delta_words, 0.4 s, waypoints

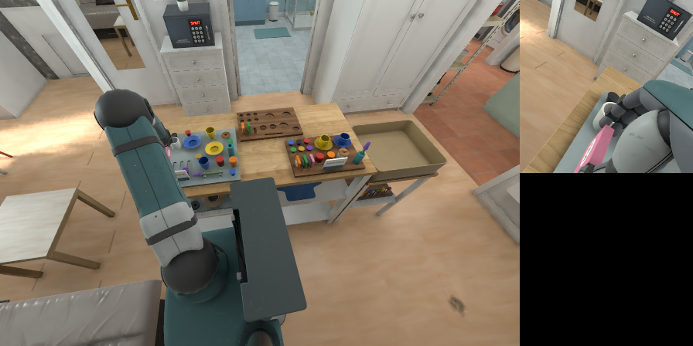R -466 724 641, -26 97 -2, -15 -2 99, 49, tips 15 14 124, 21 78 125, 4 78 125. Base. Head -100 56. Camera 1641, 0 82 57, 100 0 0

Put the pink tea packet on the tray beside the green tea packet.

R left 64 up 34 away 144 tipright 1 close 4t500503499i500499500m500499500
